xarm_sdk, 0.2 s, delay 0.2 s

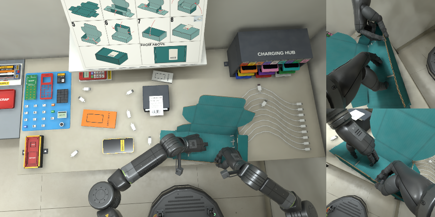R 420 -115 873, -20 33 -92, 98 3 -20, 0, tips 17 32 123, 24 45 124, 5 44 122, -10 43 56, -22 42 51. L 482 -15 837, 1 0 -100, -7 100 0, 62, tips 14 -9 124, 23 -88 125, 6 -85 125, -10 -41 65, -21 -39 58. Base. Camera 421 124 1984, 22 -1 -98, -6 -100 0
right.set_servo_cartesian([419.7, -114.9, 873.1, -167.9, -19.1, 87.6])
right.set_gripper_position(0)
right.move_thumb(17.0, 31.8, 123.5)
right.move_index(24.0, 44.6, 123.7)
right.move_middle(5.3, 43.9, 122.2)
right.move_ring(-10.0, 43.0, 55.5)
right.move_little(-22.0, 42.0, 50.8)
left.set_servo_cartesian([481.6, -14.7, 837.0, 179.9, 0.6, -176.1])
left.set_gripper_position(553)
left.move_thumb(14.4, -9.2, 124.2)
left.move_index(23.5, -88.0, 125.2)
left.move_middle(6.0, -85.4, 124.8)
left.move_ring(-9.7, -40.6, 64.8)
left.move_little(-21.3, -39.3, 58.4)
base.move(0.0, 0.0, 0.0)

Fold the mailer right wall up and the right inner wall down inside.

right.set_servo_cartesian([421.1, -114.3, 877.0, -167.8, -19.1, 87.8])
right.move_thumb(19.0, 61.8, 110.5)
right.move_index(18.0, 31.6, 116.7)
right.move_middle(5.3, 36.9, 118.2)
right.move_ring(-10.1, 43.3, 55.3)
right.move_little(-21.4, 41.5, 51.1)
left.set_servo_cartesian([491.7, -6.9, 877.0, 178.9, -18.0, -153.2])
left.set_gripper_position(540)
left.move_thumb(14.7, -8.9, 124.3)
left.move_index(23.6, -85.0, 125.5)
left.move_middle(6.2, -84.7, 125.2)
left.move_ring(-9.7, -40.6, 65.8)
left.move_little(-21.3, -39.3, 59.4)
